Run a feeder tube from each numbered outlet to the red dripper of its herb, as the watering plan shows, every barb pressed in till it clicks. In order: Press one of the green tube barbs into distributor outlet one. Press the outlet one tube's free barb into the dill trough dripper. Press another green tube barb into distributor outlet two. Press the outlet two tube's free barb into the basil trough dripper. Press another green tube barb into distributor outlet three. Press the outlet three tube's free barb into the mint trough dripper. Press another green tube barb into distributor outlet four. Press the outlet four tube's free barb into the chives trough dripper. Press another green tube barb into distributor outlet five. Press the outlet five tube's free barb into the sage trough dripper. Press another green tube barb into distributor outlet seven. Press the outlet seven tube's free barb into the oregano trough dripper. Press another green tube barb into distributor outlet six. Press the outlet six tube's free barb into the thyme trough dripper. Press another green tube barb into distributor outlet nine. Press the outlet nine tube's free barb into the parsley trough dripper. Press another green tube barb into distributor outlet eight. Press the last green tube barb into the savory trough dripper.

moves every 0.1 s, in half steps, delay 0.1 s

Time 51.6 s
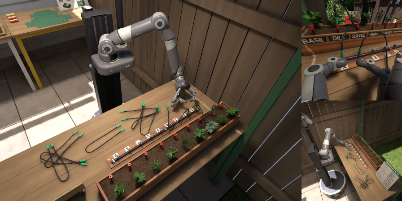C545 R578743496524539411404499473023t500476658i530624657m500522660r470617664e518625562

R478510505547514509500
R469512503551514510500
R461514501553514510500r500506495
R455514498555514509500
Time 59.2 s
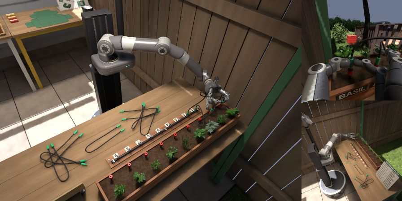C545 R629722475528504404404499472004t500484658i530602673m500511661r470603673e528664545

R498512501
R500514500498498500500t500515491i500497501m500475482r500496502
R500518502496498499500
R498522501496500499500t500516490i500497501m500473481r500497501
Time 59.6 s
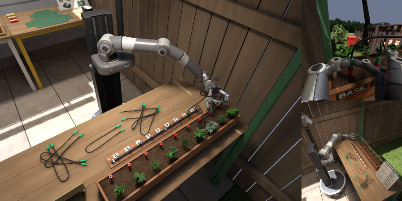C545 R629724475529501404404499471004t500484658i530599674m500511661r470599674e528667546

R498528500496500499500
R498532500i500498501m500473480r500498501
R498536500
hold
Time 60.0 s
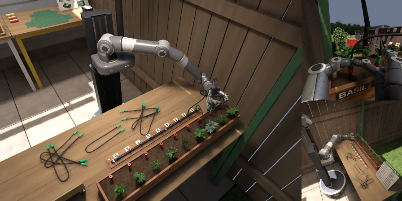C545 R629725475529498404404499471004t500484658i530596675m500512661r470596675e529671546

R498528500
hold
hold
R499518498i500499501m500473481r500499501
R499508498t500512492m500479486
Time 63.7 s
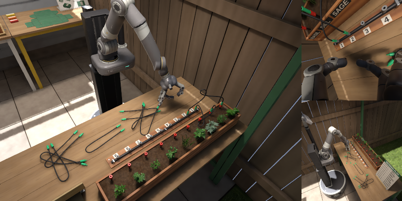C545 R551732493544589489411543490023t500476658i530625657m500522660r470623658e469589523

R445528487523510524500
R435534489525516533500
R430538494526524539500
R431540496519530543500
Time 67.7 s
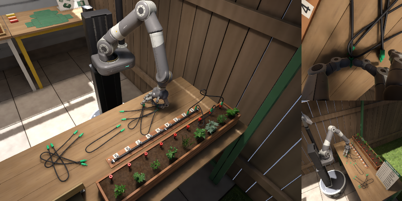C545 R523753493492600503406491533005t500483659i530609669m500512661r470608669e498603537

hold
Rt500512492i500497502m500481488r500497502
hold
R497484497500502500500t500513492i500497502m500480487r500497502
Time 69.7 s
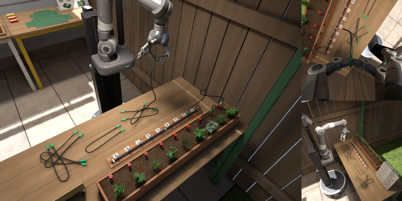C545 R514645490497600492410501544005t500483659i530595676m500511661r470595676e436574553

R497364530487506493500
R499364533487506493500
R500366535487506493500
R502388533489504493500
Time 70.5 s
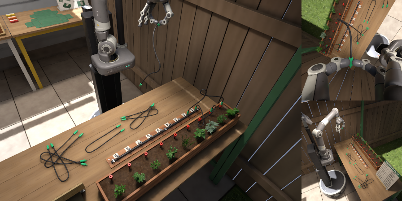C545 R517611502505598481414514548005t500483659i530595676m500511661r470595676e428574555

R518626510517496496500e486500491
R516636512520498494500e493500494
R514638511517498496500e503500497
R514638509515496495500
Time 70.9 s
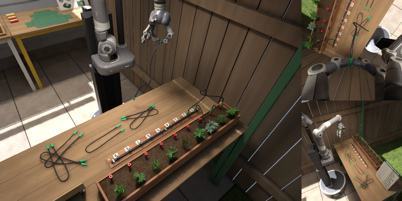C545 R520641505507600495413509548005t500483659i530595676m500511661r470595676e427574553

R511638507512496494500
R505636503507498496500
R503632503501498494500
R504630499496498491500t500518487i500499500m500475483
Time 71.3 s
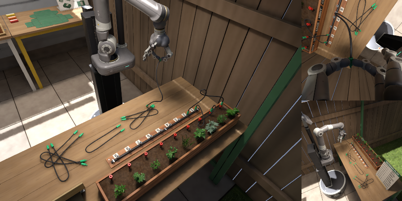C545 R522671506510599501412508547004t500483659i530595676m500511661r470595676e434574553

R505630495491498486500
R506626491490498481500
R509618490488498481500
R509604488486498480500
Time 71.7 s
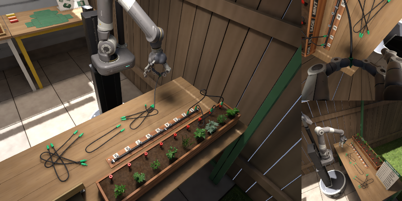C545 R524699504521598495413521544004t500483659i530594676m500511661r470595676e443575553

R507590489488500483500
R505576489489500485500
R507564487491498488500
R507552487490498489500
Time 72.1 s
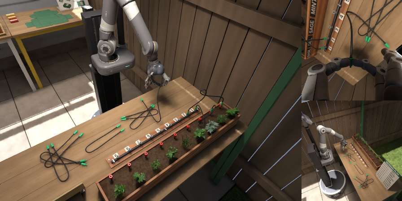C545 R526716502531594488415534541004t500483659i530594676m500511661r470595676e455577551

R507544489492498490500e534510479
R507536489494500492500
R507530489495500495500
R507524489495498497500e510508465
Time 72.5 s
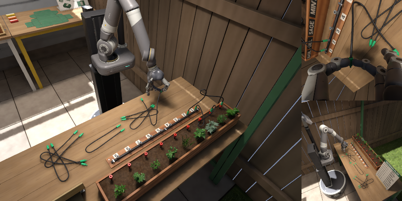C545 R528725499536592483417540539004t500483659i530594676m500511661r470595676e461579545

R505518489e506508466
R507514489496498499500t500519486e503508468
R511512488494498501500e503508470
R509512488495498503500e500510463
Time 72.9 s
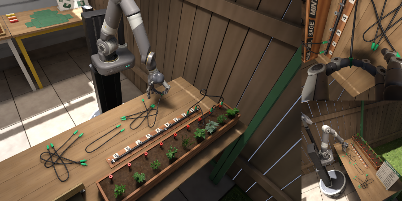C545 R530729497537591480417542536004t500483659i530594676m500511661r470595676e462581538

R515510481491494504500e500510455
R531512462473486510500e523518464
R543514448459480519500e550528479
R552512446448476519500
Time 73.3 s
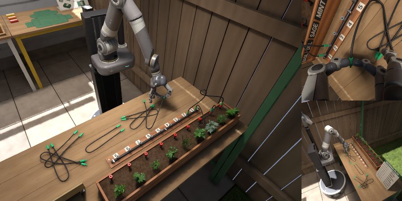C545 R536732489532589467410539520005t500483659i530594676m500511661r470595676e468585531

R548510445443476515500
R545508447440478511500
R545508449439480508500
R544510451437482504500
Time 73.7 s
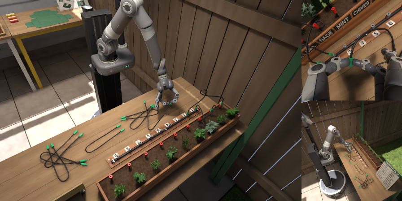C545 R545734476531571437406531488004t500483659i530594676m500511661r470595676e484595527

R541514454438486500500
R539518458439492498500
R537522464442498503500
R533526471445502508500
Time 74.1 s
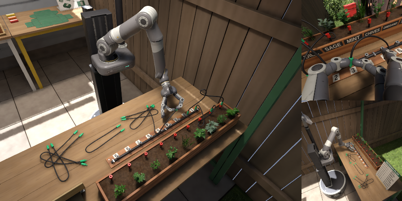C545 R554737465534539415406519471005t500483659i530594676m500511661r470595676e505615528

R528528478450504511500
R520526484462506514500
R514518491473504510500
R507508497485502505500
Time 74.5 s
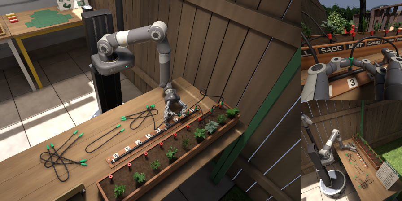C545 R558743461529516406404501471005t500484659i530594676m500511661r470595676e519635534

Rm500475484
hold
hold
R502506499
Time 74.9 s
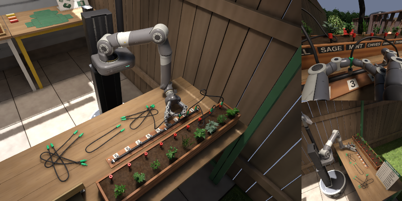C545 R558743461528514405404500472004t500484659i530594676m500512661r470595676e520637535

R503510497498500500500
R500510498
R500510500
R500510500498500500500
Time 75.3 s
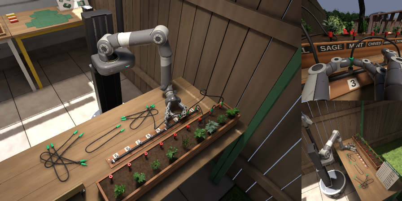C545 R559745461528513405404500472004t500484659i530594676m500512662r470595676e521639535

R500510500
R498512501496498499500
R497516503494498499500
R497520503494500499500
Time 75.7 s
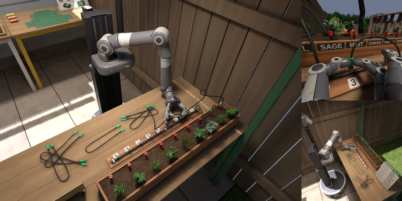C545 R559746461529509405404500471004t500484659i530594676m500512662r470595676e522643536

R497524503
R498530501500500500500t500517488m500473479
R498530501
R497524503
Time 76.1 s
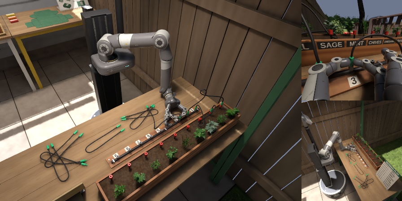C545 R559748461529506405404500471004t500484659i530594676m500512661r470595676e524647537

hold
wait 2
R498514501
R498506501t500513492m500479486
R498504501t500505497m500492496
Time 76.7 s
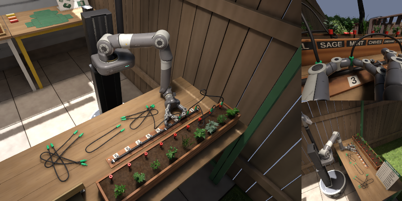C545 R559749461529507405404500471004t500484659i530594676m500512661r470595676e524647537

Rt500499500m500501500
Rt500498500m500502500
R500502502t500496500m500504500
R500500502t500495500m500505500e499500496
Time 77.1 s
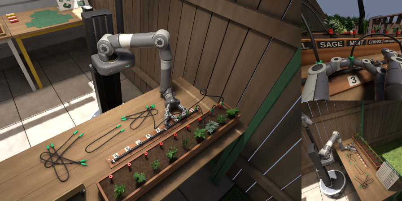C545 R559749461529508405404500471006t500483659i530594676m500513661r470595676e524646537

R497500505t500492499i500514493m500510499r500514493e499500496
R495496513t500494499i500517491m500508499r500517491
R493492521i500521488r500517490
R488490526505498503500i500515490r500516489
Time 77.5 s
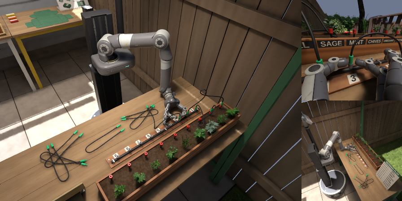C545 R558748464529508405404500471022t500476658i530607670m500521661r470608669e523645538

R482488523515494508500i500512491r500513490
R474486514530488513500i500509493r500510492
R462488512543482520500
R454490512547478525500t500501500i500504497
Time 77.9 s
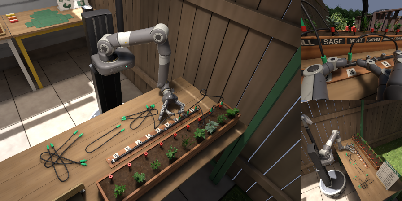C545 R553746468534525409407498464024t500475658i530622659m500523661r470622659e515627532

R447494514547476527500m500499500r500502499
R440494519547476527500
R435496524545478529500
R430496529542478530500
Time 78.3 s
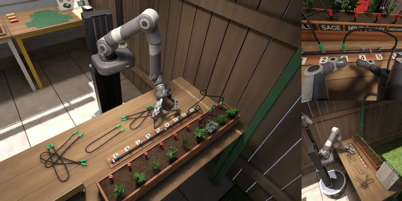C545 R541746472539561431415495448023t500476658i530625657m500522660r470624657e493604523

R427498532542478530500r500502498
R422502537540478532500
R419504541538478531500
R420506543537478533500
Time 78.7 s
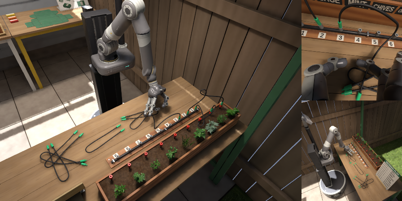C545 R524746481531585458426494433023t500476658i530625657m500522660r470623659e476592524

R424510544537482533500
R432514544534488531500
R441518540527492527500
R464518524516496518500
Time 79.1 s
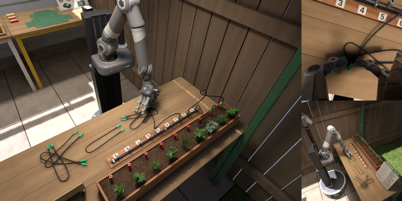C545 R508749492514598484436497423023t500476658i530625657m500522660r470623659e476589530

R483516510
hold
R498504500
hold
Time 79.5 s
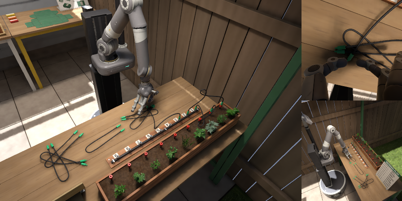C545 R504751494509599489437497423023t500476658i530625657m500522660r470623659e478590530

hold
R500520500495498497500
R500540502489498493500
R500538502493500494500
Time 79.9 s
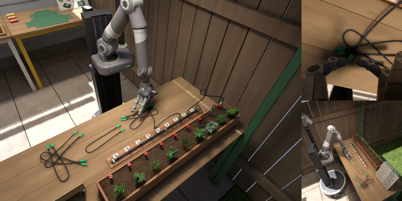C545 R504755494510598486438495422023t500476658i530625657m500522660r470623659e479593525

R502526500t500504500m500495500r500502498
R500516500499500498500t500505500
R500510500m500494500
Rt500504500m500494500r500502498
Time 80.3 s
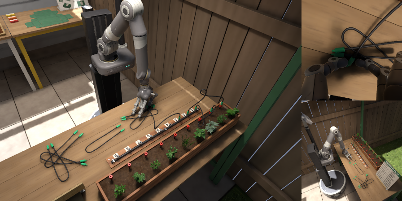C545 R504760494512598484437495422016t500479658i530625657m500518660r470623659e479596519

Rt500503500m500494500
R500500500t500501499m500495498
Rt500503498i500497502m500493496r500500499
Rt500504497i500496503m500492495r500499501
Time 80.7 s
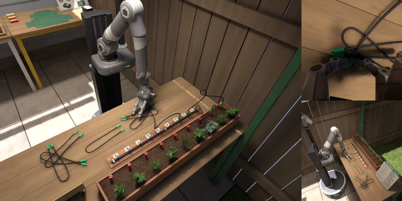C545 R504760494513598483437495422010t500481658i530625657m500514661r470622659e479596518

Rt500505498i500496504r500498502
Rt500505498i500493506m500493497r500498502
Rt500505498i500493506m500492496r500497502
R500494500t500506498i500495504m500491496r500496503
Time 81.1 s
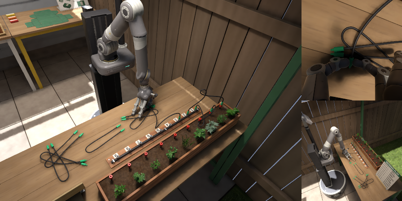C545 R504760494512598483437495422006t500482657i530618662m500512659r470621660e479596519

R500484500t500506497m500490495
R500472500t500507497m500489495r500494505
R500468500t500508496i500499501m500488493r500494505
R500480500
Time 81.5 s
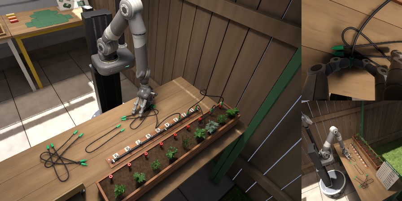C545 R504756494513598483437495422005t500483658i530615665m500511660r470617664e477592524

R500494500t500509495m500486492r500499500
Ri500500499r500502499
Rt500509495m500485491r500502499
Rt500510495i500501499m500484491r500496502
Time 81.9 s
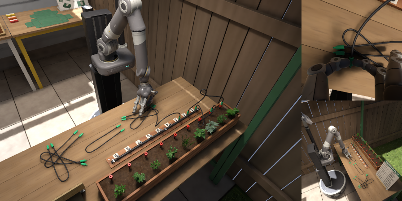C545 R505754494513598483437495422005t500483658i530613667m500511660r470614666e477592525

Ri500502498m500483490r500497502
Rt500511494r500499500
Ri500503498m500482489
hold
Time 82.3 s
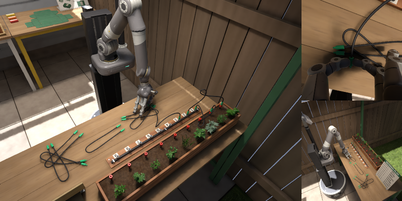C545 R505754494513598483437495422004t500484658i530609670m500511660r470608670e477592525

Rt500512493i500504497m500481487r500505497
R502496499
R505486495i500499500m500479487r500504497
R521474482494506492500t500513493i500497502m500479486r500501499
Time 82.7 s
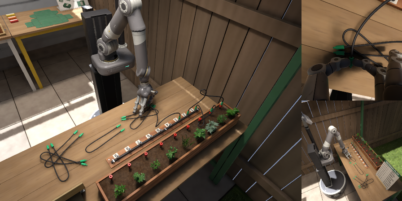C545 R505754494513598484437495422004t500484658i530612667m500511660r470611668e477591527

R546460463482516481500t500513492i500495503m500478485r500499501
R563452449471522473500t500514492i500494504r500496502
R575448444464524469500m500477484r500496503
R581444443460526468500t500514491i500495503m500476483e516500518
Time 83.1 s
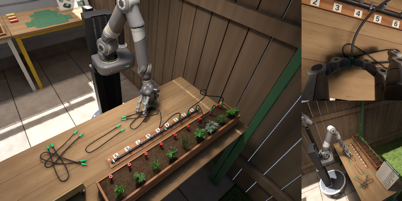C545 R516744485524591466427494432004t500484658i530607671m500511660r470609669e473588528

R585438446458526468500t500515491r500496502e534508529
R583436454458526470500m500475482r500500499e544514531
R575434460455526471500t500516490i500497501m500474482r500501499
R568434464453526473500i500497501m500474481r500496502
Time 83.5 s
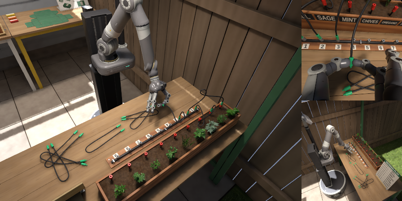C545 R534730472533569436414494450004t500484658i530603673m500511660r470606671e481591535

R562438471452526476500i500496502r500492504
R556440472457524480500i500495502r500493504
R548446462467518484500i500495502r500495503
R544458444474510490500r500495502
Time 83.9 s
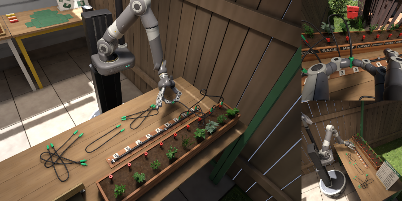C545 R547716465528540413405496468004t500484658i530598675m500511660r470600674e493598540

R545480420477504493500i500498501r500497501
R546498408479500493500
R541512411479500493500r500498501
R535522420479498493500
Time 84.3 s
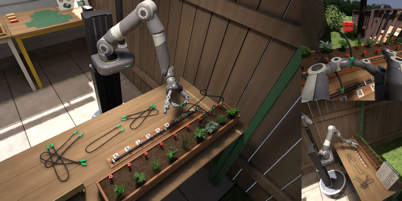C545 R557712447527524407404497472004t500484658i530595676m500511660r470597675e503609535

R530528431479498493500
R525532444481498494500
R521530456484498496500
R514526466488498497500
